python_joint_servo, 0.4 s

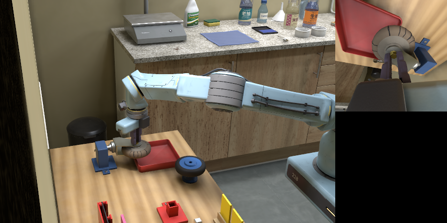R joints 4 72 -64 67 38 88 150, 626 -327 100, 1 0 -100, 85 52 1, 12. Torso joints 546. Base. Camera 904 829 795, -28 -85 -45, -95 31 2
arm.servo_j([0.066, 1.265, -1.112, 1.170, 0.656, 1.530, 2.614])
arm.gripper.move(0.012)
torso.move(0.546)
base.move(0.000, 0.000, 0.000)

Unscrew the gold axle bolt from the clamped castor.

arm.servo_j([0.087, 1.239, -1.048, 1.160, 0.613, 1.492, 2.403])
arm.gripper.move(0.000)
